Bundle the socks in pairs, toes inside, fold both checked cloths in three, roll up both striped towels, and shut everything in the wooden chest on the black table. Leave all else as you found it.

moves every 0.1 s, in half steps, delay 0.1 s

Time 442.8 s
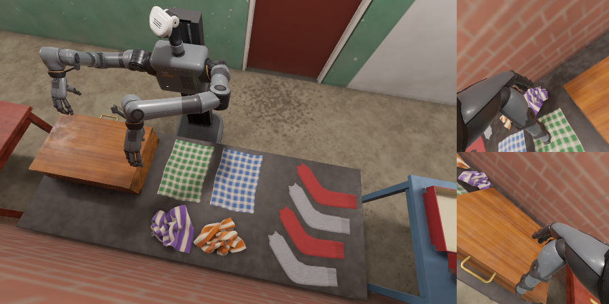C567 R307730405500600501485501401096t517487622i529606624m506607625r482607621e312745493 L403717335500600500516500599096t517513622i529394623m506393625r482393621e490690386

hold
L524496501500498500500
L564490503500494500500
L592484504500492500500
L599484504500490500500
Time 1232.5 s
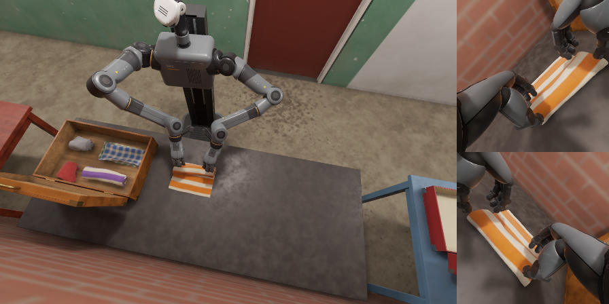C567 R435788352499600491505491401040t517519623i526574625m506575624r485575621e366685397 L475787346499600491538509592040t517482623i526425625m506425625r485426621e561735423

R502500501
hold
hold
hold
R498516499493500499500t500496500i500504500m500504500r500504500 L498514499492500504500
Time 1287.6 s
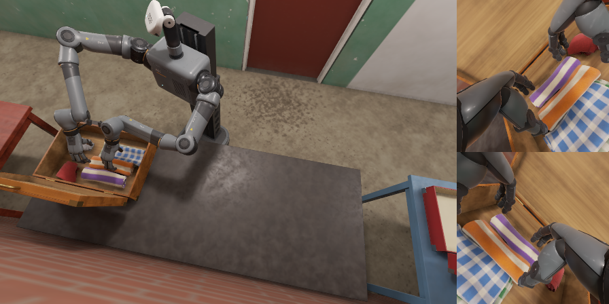C567 R314770356501600505499505400078t516499624i528594624m506594625r483594621e319682457 L352769347501600505545495589078t517500624i528406625m506406625r483406621e452730348

hold
L500500500
hold
R500496500 L500496500
R500488500e501486498 L500488500e500486500
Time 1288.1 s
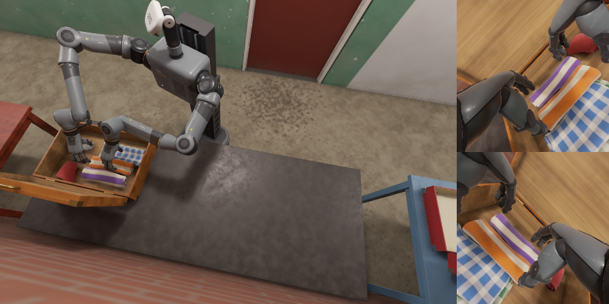C567 R314770356501600505499505400078t516499624i528594624m506594625r483594621e319682457 L352768347501600505545495589078t517500624i528406625m506406625r483406621e452730348

R500476500e501474498 L500476500e500474500
R502464501e500464497 L502464501e500464500
R502456501e500458500 L502456501e500458500
R500446500e500454503 L500446500e498452499
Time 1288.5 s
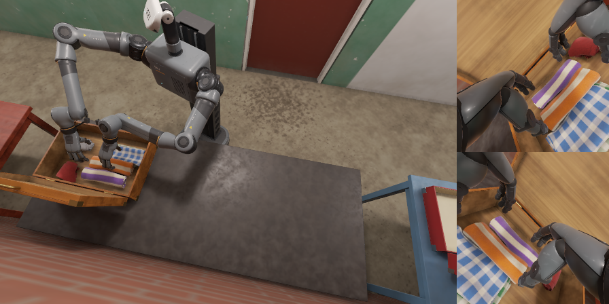C567 R314763356501600505499505400078t516499624i528594624m506594625r483594621e319674458 L352761347501600505545495589078t517500624i528406625m506406625r483406621e452722348

R500450500e502458501 L500452500e498456499
R500460500e500464500 L500462500e500464500
R500462500e498464499 L500462500e500464500
R500460500e500460500 L500458500e500460500
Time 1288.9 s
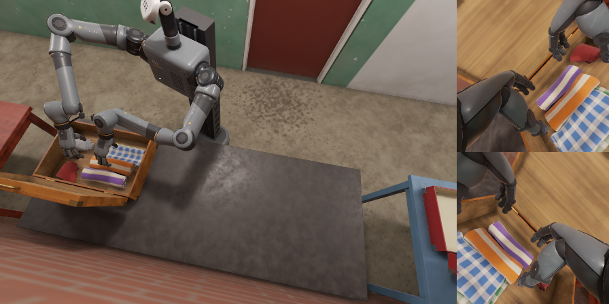C567 R314753356501600505499505400078t516499624i528594624m506594625r483594621e319666458 L352752347501600505545495589078t517500624i528406625m506406625r483406621e452714348

R500460500e501460498 L502460501e500460500
R502462501e500462497 L502464501e500462500
R500460500e498462499 L500462500e500462500
R500460500e498460499 L500460500e500460500
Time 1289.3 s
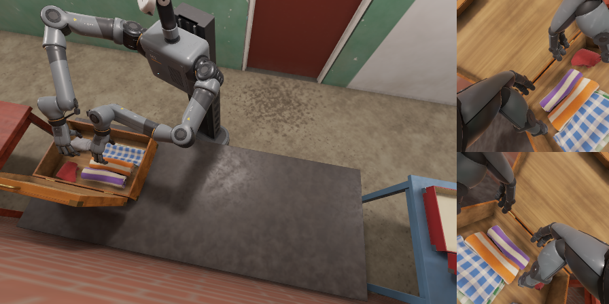C567 R314745356501600505499505400078t516499624i528594624m506594625r483594621e319657458 L352743347501600505545495589078t517500624i528406625m506406625r483406621e452705348

R500460500e500458497 L500458500e500458500
R502458501e501458498 L500458500e500458500
R502460501e500462500 L500460500e500460500
R500462500e498462499 L500462500e500462500
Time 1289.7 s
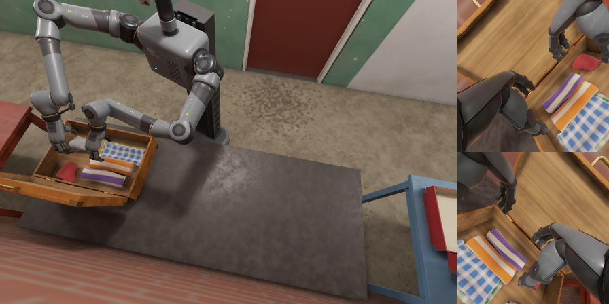C567 R314736356501600505499505400078t516499624i528594624m506594625r483594621e319648458 L352734347501600505545495589078t517500624i528406625m506406625r483406621e452696348

R500460500e500460497 L500460500e500460500
R500460500e500460497 L500460500e500460500
R500468500e500462497 L502468501e502462501
R500478500e499470494 L502480501e502472501
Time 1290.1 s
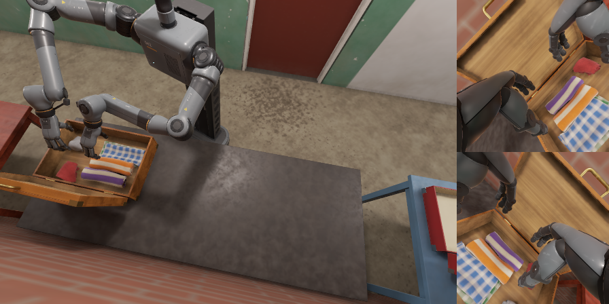C567 R314728356501600505499505400078t516499624i528594624m506594625r483594621e319640458 L352726347501600505545495589078t517500624i528406625m506406625r483406621e452688348

hold
L501498498
hold
hold
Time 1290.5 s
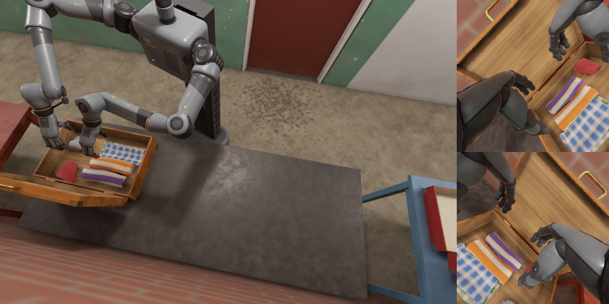C567 R314727356501600505499505400078t516499624i528594624m506594625r483594621e319638457 L352725347501600505545495589078t517500624i528406625m506406625r483406621e452686348

hold
R502468488492504507500t501501500i500496500m500498500r500497500 L524500496500502500500
R502438478483510512500t501507500i499491500m500492500r501491500 L549502490499504502500
R506422474479512514500t500511500i499487500m500488500r501488500 L561504487497506500500
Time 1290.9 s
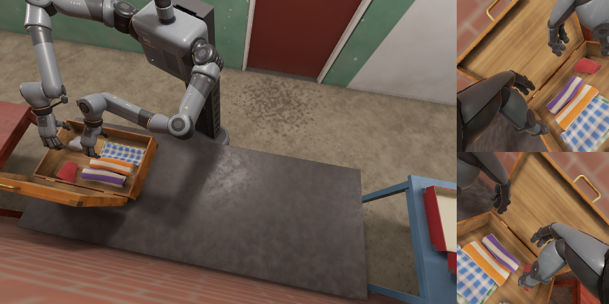C567 R313721353497600499496499400074t517501624i528590624m506592625r483591621e320636459 L356726346501600504546496589078t517500624i528406625m506406625r483406621e458687347

R508424473477512513500t500510500i499487500m500488500r501488500 L561504487497508500500
R506426474477512513500t500510500i499487500m500488500r501488500 L558504488497508500500e564498484
R500430474477514513500t500509500i499488500m500488500r501488500 L557504486497506500500
R500430474477512513500t500509500i500495500m500489500r501490500 L557506486497506500500
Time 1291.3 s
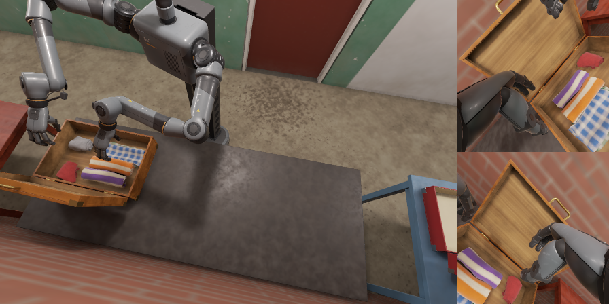C567 R314705347486598483487482403045t517514624i526574625m506576625r485576621e319636464 L370727343500600502551498586078t517500624i528406625m506406625r483406621e472688344

R501430473479512514500t500509500i500495500m500494500r500495500 L557504486499506502500
R504428472479512514500t500502500i500498500m500499500r500497500 L558504488498506499500
R505430471479512514500t501515497i499489498m500495498e501496496 L560506486498506499500
R501444460487508507500t500503500i500499500m500499500 L564510484497508500500
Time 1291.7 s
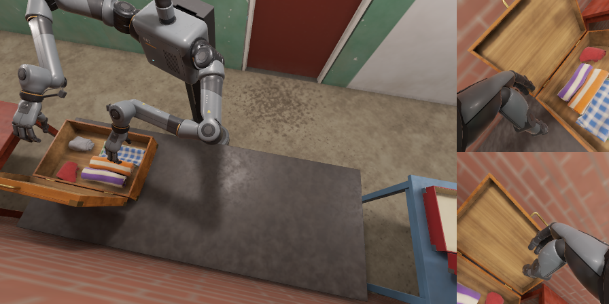C567 R314689340475592470481465408031t517522624i525568624m506570625r485570621e319636465 L382728341500600500555500584078t517500624i528406625m506406625r483406621e486687343

R498460448t500509498i500496499m500496499 L565514483499508502500
R496468441t499497501i500504501m500501501 L567518479500508500500
R496470441 L567518479498508499500e578478514
R498470442i500503501 L567518479497508500500e578472518
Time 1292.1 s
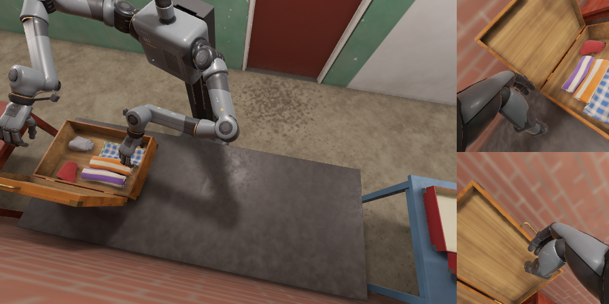C567 R313682328474591469480464409026t517526623i525567624m506568625r485569621e322633454 L397731337499600499560501580078t517500624i528406625m506406625r483406621e503685346

R498468445m500501500 L568516482499508502500
R497466446 L568516482499508502500
R496470443 L568518482497508500500
R496480438e528496443 L563518481497508500500
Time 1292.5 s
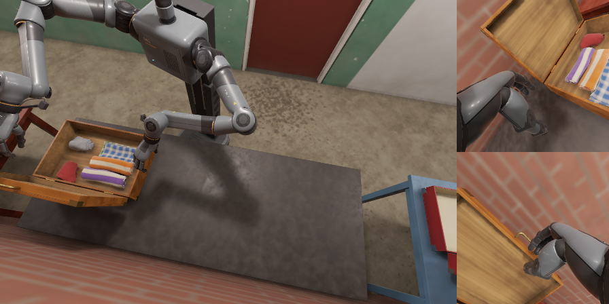C567 R313675316474591469480463409028t516524624i525569625m506569625r485569621e326631443 L411735333498600497565503576078t517500624i528406625m506406625r483406621e519678352

R493490435e530502440 L561518482500508500500
R491496434e531510435 L561520482500506500500
R493498435e534516435 L561520482499506502500
R491498434 L561518484499508502500
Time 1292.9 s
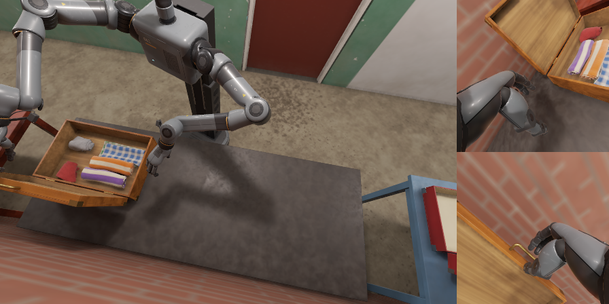C567 R311673302474591469481463409028t516524624i525569625m506569625r485569621e334633429 L424739329498600496569505573078t517500624i528406625m506406625r483406621e530670359

R492498440 L558518485500508500500
R496498463 L536510490
R497500488
hold
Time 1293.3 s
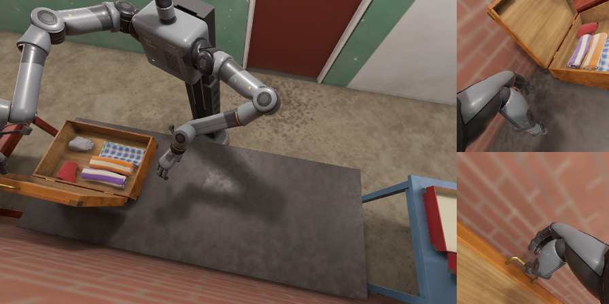C567 R311673293473591469481463409028t516524624i525569625m506569625r485569621e339637420 L432742327497600496571505570078t517500624i528406625m506406625r483406621e535664364

R495500503
hold
hold
R497510498
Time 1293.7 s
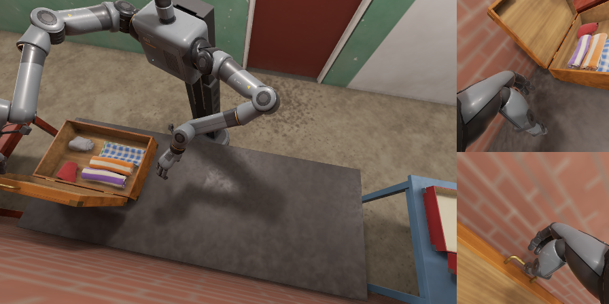C567 R310673293473591468481463409028t516524624i525569625m506569625r485569621e339637420 L432741327497600496571505570078t517500624i528406625m506406625r483406621e534664364

R488518498
R484522500498500499500
R484522500
R484522500497500500500
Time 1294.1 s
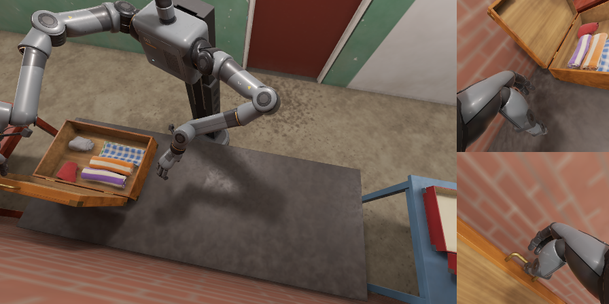C567 R307677293474591468480462409028t516524624i525569625m506569625r485569621e338640420 L432742327497600496571505570078t517500624i528406625m506406625r483406621e534664364

R487520497
R492518497
R495514496
R495512496
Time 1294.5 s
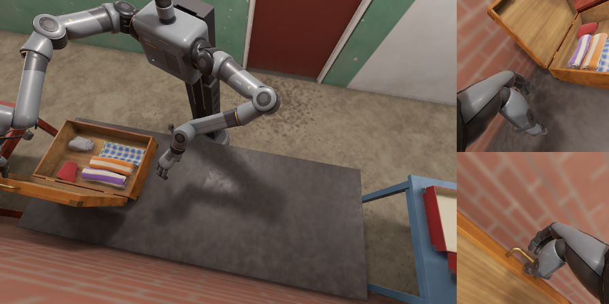C567 R305681292473591467481461410028t516524624i525569625m506569625r485569621e338642419 L432742327497600496571505570078t517500624i528406625m506406625r483406621e534664364

R497514495
R497514495
R495512496
R497512495
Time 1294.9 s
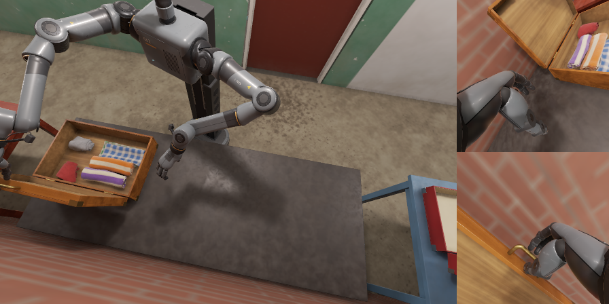C567 R304684291473591467481461410028t516524624i525569625m506569625r485569621e339645417 L432741327497600496571505570078t517500624i528406625m506406625r483406621e534664364

R497512495
hold
R499502502
hold
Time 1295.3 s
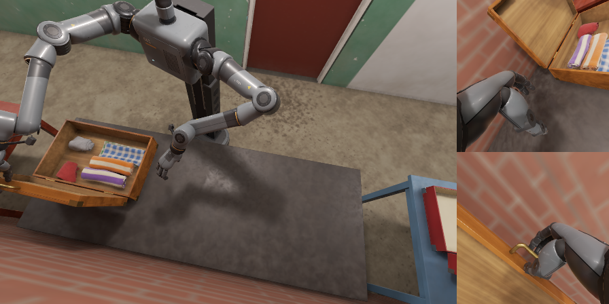C567 R304686291473590467481461410028t516525624i525569625m506569625r485569621e339646417 L432742327497600496571505570078t517500624i528406625m506406625r483406621e534664364

hold
Rt500503500i500497500m500497500r500497500 L500500500
Rt500506500i499495500m500495500r500495500
Ri499495500m500495500
Rt500505500i499494500m500495500r500495500
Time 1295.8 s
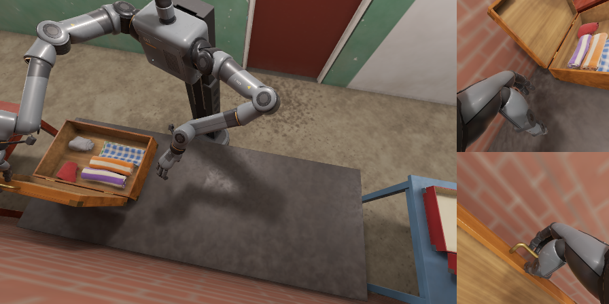C567 R304686291473590467481461410021t516528624i525565625m506566625r486566621e339646417 L432742327497600496571505570078t517500624i528406625m506406625r483406621e534664364

Rt500505500i499494500m500495500r500495500
Rt500504500i499494500m500495500r500495500
Rt500505500m500500499r500501500
Rt500505500i500499499m500501499r500501500
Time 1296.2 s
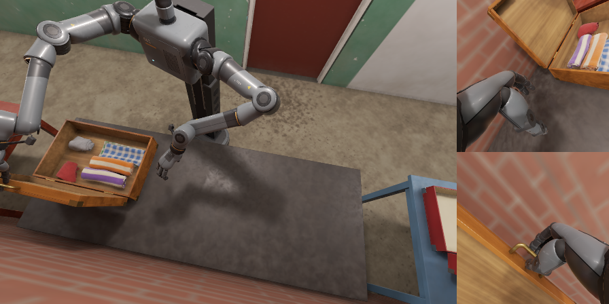C567 R304685290473590467481461410011t517533624i525560625m506562625r486562621e339646417 L432742327497600496571505570078t517500624i528406625m506406625r483406621e534664364

Rt500505500i500500499
Rt500505500
Rt500505500
Rt501504498i500497499m500499499r500498499
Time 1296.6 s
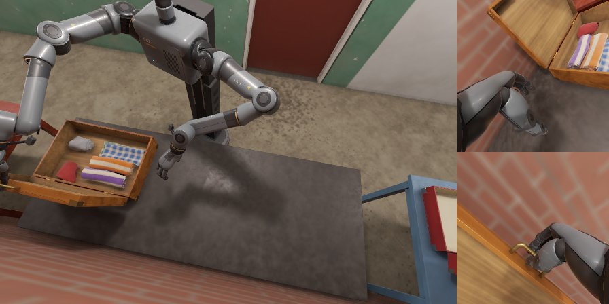C567 R304686291473590467481461410007t517539624i525561625m506563625r486564621e339646417 L432742327497600496571505570078t517500624i528406625m506406625r483406621e534664364

Rt502515493i499490496m500495498r500496499
Rt504527486i499482493m500491497r500495498
Rt506534479i498478490m500488495r500494498
Rt505532481r501493498
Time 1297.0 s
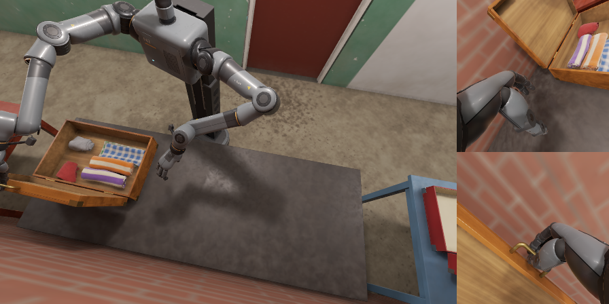C567 R304687290473591467481462410000t517545621i524557623m506560623r486563621e339646416 L432742326497600496571504570078t517500624i528406625m506406625r483406621e534664364

Rr501492497
R500486503t506527484m500495498
Rt507528483
R500488503i499482492
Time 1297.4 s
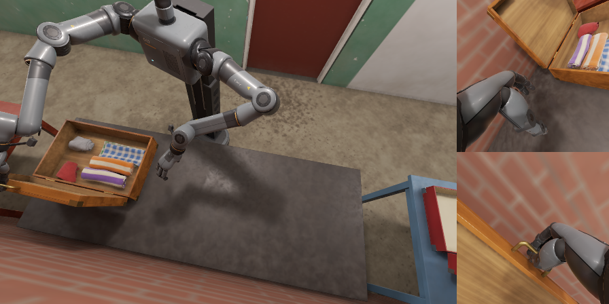C567 R304687290473591467481462409000t516547620i524555623m506557622r486562621e339647416 L432742326497600496571504570078t517500624i528406625m506406625r483406621e534664364

R499490502m500494498
R499492502
Rt507530482i499482491
R500492500i498481491
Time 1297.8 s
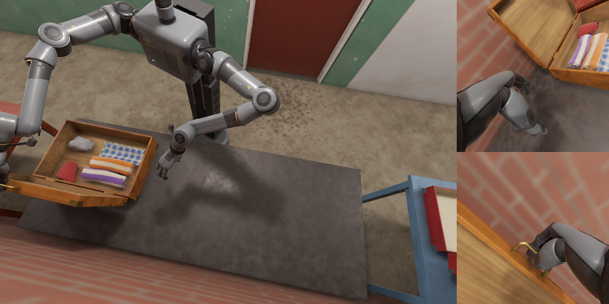C567 R304687290473591467481462410000t516547621i524554623m506556623r486561620e339647416 L432742327497600496571505570078t517500624i528406625m506406625r483406621e534664364

hold
Rm500494496
hold
Rm500494497
hold
R500492503
hold
Rt507530483
R499492507e499488504
R500492513497500500500e490484513
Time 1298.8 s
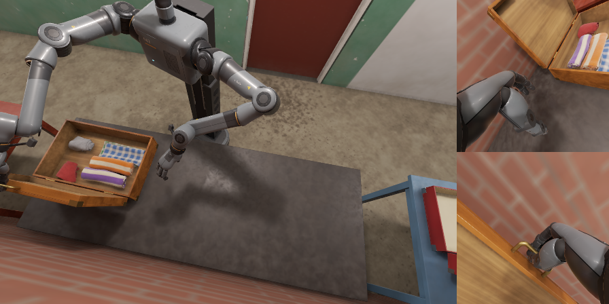C567 R304687290473591467481461410000t516547621i524554623m506555622r486561620e339646416 L432742327497600496571505570078t517500624i528406625m506406625r483406621e534664364

R503492522494502501500
R505490535494502501500i498480490m500493496
R507488546493500502500
R509486550492500501500m500493497
